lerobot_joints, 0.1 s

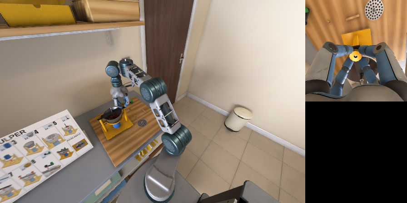R joints 74 -72 33 57 -57 90 -63, 532 -112 208, 0 0 -100, -46 89 0, 25, tips 0 -23 158, 21 0 158, 0 21 159, -23 0 158. Torso joints 580. Base. Camera 0 105 700, 54 -52 -66, -70 -72 0
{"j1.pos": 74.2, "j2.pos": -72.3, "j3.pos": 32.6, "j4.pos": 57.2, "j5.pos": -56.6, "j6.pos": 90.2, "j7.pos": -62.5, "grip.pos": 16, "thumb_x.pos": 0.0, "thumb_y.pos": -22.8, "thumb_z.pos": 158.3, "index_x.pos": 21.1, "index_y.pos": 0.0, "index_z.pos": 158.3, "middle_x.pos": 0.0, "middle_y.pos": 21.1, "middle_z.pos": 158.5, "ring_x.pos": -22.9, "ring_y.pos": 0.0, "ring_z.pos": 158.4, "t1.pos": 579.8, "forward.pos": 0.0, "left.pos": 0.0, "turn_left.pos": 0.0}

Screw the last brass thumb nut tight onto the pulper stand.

{"j1.pos": 77.8, "j2.pos": -77.6, "j3.pos": 32.6, "j4.pos": 57.3, "j5.pos": -44.6, "j6.pos": 90.2, "j7.pos": -43.2, "grip.pos": 6, "thumb_x.pos": 0.0, "thumb_y.pos": -16.4, "thumb_z.pos": 154.6, "index_x.pos": 11.2, "index_y.pos": 0.0, "index_z.pos": 153.2, "middle_x.pos": 0.0, "middle_y.pos": 10.6, "middle_z.pos": 153.4, "ring_x.pos": -12.4, "ring_y.pos": 0.0, "ring_z.pos": 153.3, "t1.pos": 579.8, "forward.pos": -0.1, "left.pos": 0.0, "turn_left.pos": 0.0}
